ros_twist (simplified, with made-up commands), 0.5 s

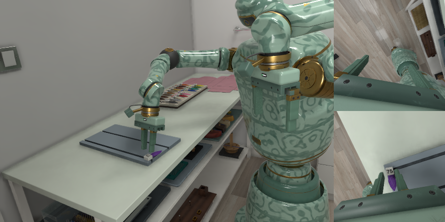R 601 -11 61, 21 14 -97, 56 -83 0, 29. L 337 334 250, -4 0 -100, 1 -100 0, 110. Base. Camera 704 827 490, -21 -92 -33, -96 25 -10

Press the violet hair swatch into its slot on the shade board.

right_twist: {linear: {x: 0.007, y: 0.004, z: -0.051}, angular: {x: 0.00, y: 0.00, z: 0.00}}
right_gripper: {position: 0.029}
left_twist: {linear: {x: 0.000, y: 0.000, z: 0.000}, angular: {x: 0.00, y: 0.00, z: 0.00}}
left_gripper: {position: 0.110}
cmd_vel: {linear: {x: 0.000, y: 0.000}, angular: {z: 0.000}}
